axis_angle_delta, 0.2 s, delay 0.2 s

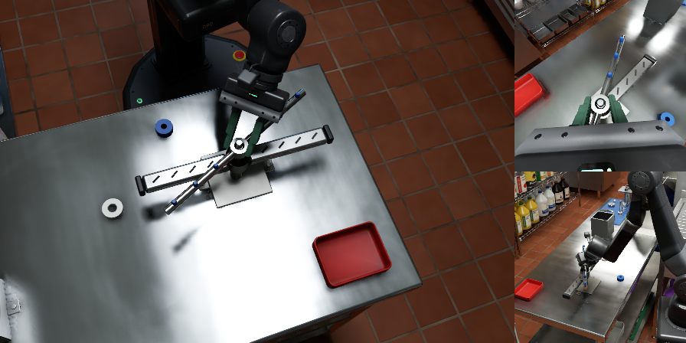R 533 -207 135, 39 -52 -76, -80 -60 0, 31. Camera 894 -469 985, -32 28 -90, 52 85 8

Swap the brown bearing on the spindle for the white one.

position: -1.8 0.5 3.7; rotation: 0.14 -0.04 -0.99 0.9; gripper: 0.1
